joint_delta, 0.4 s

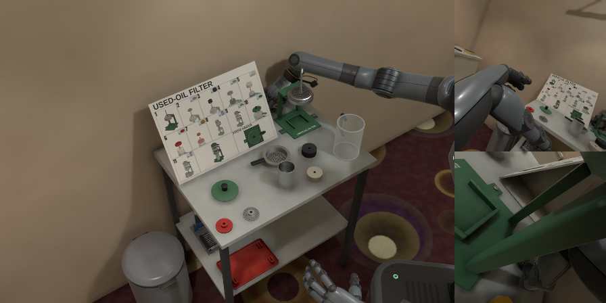R joints 46 47 -7 34 77 -65 -78, 671 -537 734, 18 -12 -98, 73 69 5, 18, tips 18 23 107, 26 70 109, 6 44 75, -13 40 67. L joints -31 59 7 112 -19 37 132, 455 295 921, 23 -92 -31, -92 -10 -38, 96, tips 17 13 122, 29 -106 123, 6 -107 125, -18 -107 121. Torso joints 544. Base. Camera 558 924 1978, 15 -69 -71, -99 -16 -6

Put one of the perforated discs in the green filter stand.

R502499499495500501498493t500505500i500494500m500501500r500500500
